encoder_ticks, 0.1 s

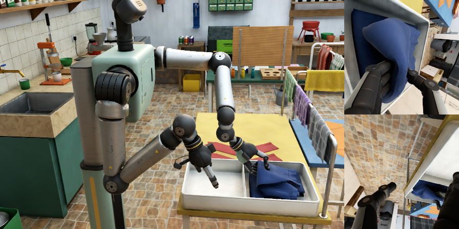R joints -7 7 3 144 21 -114 -129, 423 -283 214, 42 2 -91, -33 94 -13, 106, tips 0 -21 144, 23 103 128, 0 103 129, -23 104 128. L joints 91 1 -126 91 -53 -46 0, 624 -5 110, 72 1 -69, 69 1 72, 5, tips 0 12 145, 23 -9 146, 0 -11 148, -23 -9 146. Torso joints 816. Base. Camera 471 -1271 869, -17 91 -37, 98 17 -4
1970,2123,2084,3688,2284,752,580,106,0,-21,144,23,103,128,0,103,129,-23,104,128,3081,2065,609,3083,1441,1524,2046,5,0,12,145,23,-9,146,0,-11,148,-23,-9,146,816,0,0,2048

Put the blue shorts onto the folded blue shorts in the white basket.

1970,2123,2084,3688,2283,751,580,106,0,-22,144,23,102,129,0,105,127,-23,103,129,3071,2065,610,3093,1432,1509,2058,0,0,5,142,23,-6,145,0,-4,145,-23,-7,145,815,0,0,2048
